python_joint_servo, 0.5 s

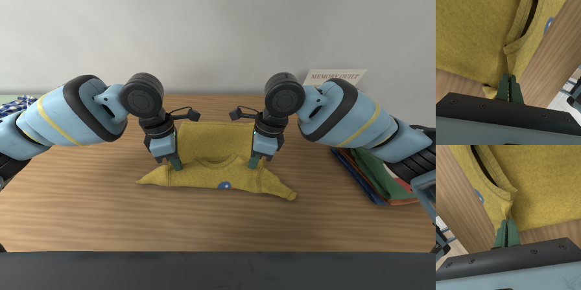R joints 105 33 -71 111 93 -100 1, 433 -100 859, -19 13 -97, 95 -23 -21, 3. L joints 110 37 -76 113 96 -96 0, 426 116 861, -19 -13 -97, -95 -23 21, 4. Torso joints 334. Base. Head 0 52. Camera 213 0 1227, 62 0 -79, 0 -100 0
right.servo_j([1.839, 0.570, -1.231, 1.931, 1.618, -1.738, 0.018])
right.gripper.move(0.003)
left.servo_j([1.915, 0.641, -1.318, 1.974, 1.678, -1.667, 0.004])
left.gripper.move(0.004)
torso.move(0.334)
base.move(0.000, 0.000, 0.000)
head.move(0.001, 0.906)

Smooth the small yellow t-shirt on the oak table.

right.servo_j([1.928, 0.592, -1.252, 2.087, 1.642, -1.744, 0.032])
right.gripper.move(0.005)
left.servo_j([1.971, 0.655, -1.292, 2.132, 1.677, -1.709, 0.031])
left.gripper.move(0.000)
head.move(0.004, 0.906)
